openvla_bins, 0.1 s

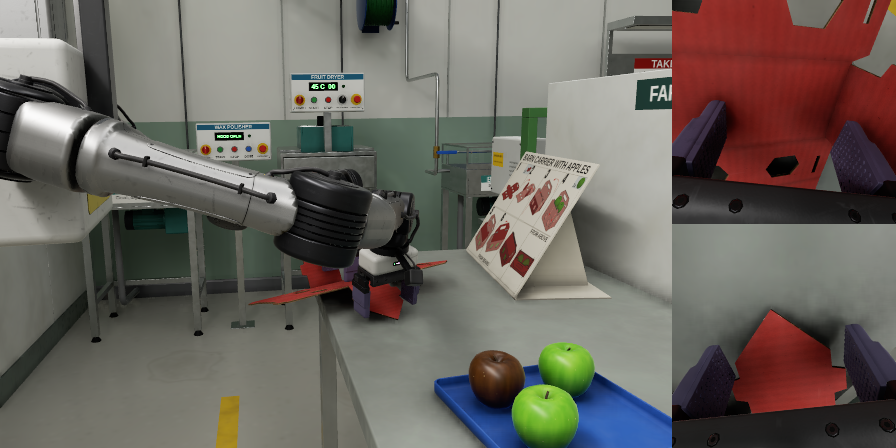R 91 140 1058, -2 93 36, -86 16 -48, 93. L 11 95 1214, 2 98 17, -46 -14 88, 90. Base. Camera 1209, -2 -98 -18

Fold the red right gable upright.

128 128 128 128 128 128 253 128 128 128 128 128 128 231 128 128 128
